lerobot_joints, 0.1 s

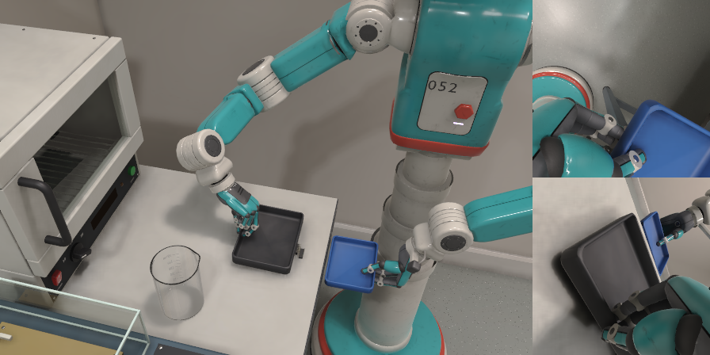R joints 5 53 7 81 87 -86 -107, 284 -314 19, 23 -6 -97, -1 100 -6, 0, tips 7 28 82, 12 36 83, 0 36 82, -6 28 37, -14 27 33. L joints 69 16 -110 86 -117 30 -13, 303 -91 -15, 1 -94 -34, -13 -34 93, 0, tips 11 -25 81, 14 -34 83, 3 -34 82, -8 -33 80, -18 -33 71. Torso joints 356. Camera 845 -122 671, -72 -19 -67, -25 97 -1
{"right_j1.pos": 5.1, "right_j2.pos": 52.6, "right_j3.pos": 6.6, "right_j4.pos": 81.5, "right_j5.pos": 87.3, "right_j6.pos": -86.2, "right_j7.pos": -107.4, "right_grip.pos": 0, "right_thumb_x.pos": 6.6, "right_thumb_y.pos": 28.2, "right_thumb_z.pos": 82.2, "right_index_x.pos": 12.3, "right_index_y.pos": 36.0, "right_index_z.pos": 82.6, "right_middle_x.pos": 0.4, "right_middle_y.pos": 36.0, "right_middle_z.pos": 82.4, "right_ring_x.pos": -6.4, "right_ring_y.pos": 28.2, "right_ring_z.pos": 37.2, "right_little_x.pos": -14.4, "right_little_y.pos": 27.4, "right_little_z.pos": 33.3, "left_j1.pos": 68.5, "left_j2.pos": 15.9, "left_j3.pos": -109.9, "left_j4.pos": 86.4, "left_j5.pos": -116.7, "left_j6.pos": 30.0, "left_j7.pos": -12.7, "left_grip.pos": 0, "left_thumb_x.pos": 10.7, "left_thumb_y.pos": -24.7, "left_thumb_z.pos": 81.1, "left_index_x.pos": 14.2, "left_index_y.pos": -34.1, "left_index_z.pos": 82.9, "left_middle_x.pos": 3.2, "left_middle_y.pos": -34.2, "left_middle_z.pos": 82.1, "left_ring_x.pos": -7.7, "left_ring_y.pos": -33.0, "left_ring_z.pos": 80.0, "left_little_x.pos": -18.2, "left_little_y.pos": -32.6, "left_little_z.pos": 71.4, "t1.pos": 356.0}

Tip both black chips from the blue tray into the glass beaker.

{"right_j1.pos": 3.6, "right_j2.pos": 51.7, "right_j3.pos": 6.5, "right_j4.pos": 85.6, "right_j5.pos": 86.5, "right_j6.pos": -85.1, "right_j7.pos": -104.2, "right_grip.pos": 0, "right_thumb_x.pos": 8.4, "right_thumb_y.pos": 50.3, "right_thumb_z.pos": 71.2, "right_index_x.pos": 13.0, "right_index_y.pos": 23.2, "right_index_z.pos": 76.6, "right_middle_x.pos": 3.0, "right_middle_y.pos": 26.6, "right_middle_z.pos": 77.3, "right_ring_x.pos": -6.5, "right_ring_y.pos": 27.9, "right_ring_z.pos": 37.1, "right_little_x.pos": -14.2, "right_little_y.pos": 27.5, "right_little_z.pos": 33.2, "left_j1.pos": 68.6, "left_j2.pos": 15.9, "left_j3.pos": -109.9, "left_j4.pos": 86.3, "left_j5.pos": -116.7, "left_j6.pos": 29.9, "left_j7.pos": -12.7, "left_grip.pos": 0, "left_thumb_x.pos": 9.9, "left_thumb_y.pos": -43.6, "left_thumb_z.pos": 73.0, "left_index_x.pos": 11.8, "left_index_y.pos": -16.3, "left_index_z.pos": 72.9, "left_middle_x.pos": 3.2, "left_middle_y.pos": -32.5, "left_middle_z.pos": 81.2, "left_ring_x.pos": -7.5, "left_ring_y.pos": -31.7, "left_ring_z.pos": 79.1, "left_little_x.pos": -15.5, "left_little_y.pos": -29.0, "left_little_z.pos": 69.6, "t1.pos": 356.0}
